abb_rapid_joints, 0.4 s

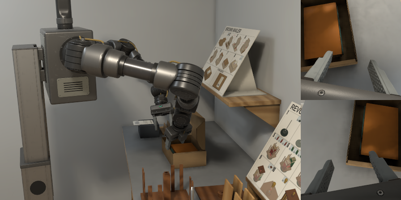R joints 78 36 -115 103 -27 -3 -134, 478 -107 124, 6 58 -82, 96 18 19, 68. L joints 82 31 -119 88 -31 19 -151, 516 135 123, -11 -56 -82, -87 45 -19, 68. Torso joints 849. Base. Camera -111 -1597 711, 30 93 -23, 95 -31 -3
T_ROB_R: MoveAbsJ [78.1,35.7,-115.2,103.4,-27.2,-2.9,-134.2], vmax, fine, tool0;
T_ROB_R: g_MoveTo 67.7;
T_ROB_L: MoveAbsJ [82.2,31.4,-119.2,87.6,-31.0,19.1,-151.2], vmax, fine, tool0;
T_ROB_L: g_MoveTo 68.2;
Set_torso [848.9];
Set_base [0.0,0.0,0.0];

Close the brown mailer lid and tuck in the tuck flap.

T_ROB_R: MoveAbsJ [70.1,29.2,-117.5,96.4,-21.2,-6.1,-137.8], vmax, fine, tool0;
T_ROB_L: MoveAbsJ [73.6,27.4,-119.7,84.6,-26.2,13.1,-152.5], vmax, fine, tool0;
Set_torso [850.6];
